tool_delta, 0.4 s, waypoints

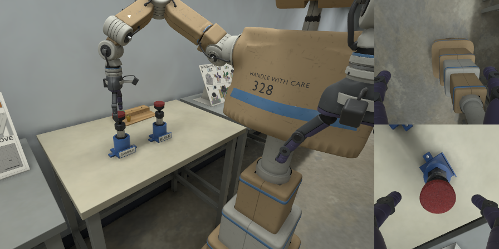R -263 319 761, 0 100 0, 15 0 -99, 100, tips 0 -58 146, 0 58 147. L 227 197 247, 0 100 0, -72 0 69, 126, tips 0 75 146, 0 -74 147. Base. Camera 506, 2 43 90, 100 -4 0

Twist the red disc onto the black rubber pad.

R499493467500501501501t500499501i500500500 L500500500500500500500 B500499500
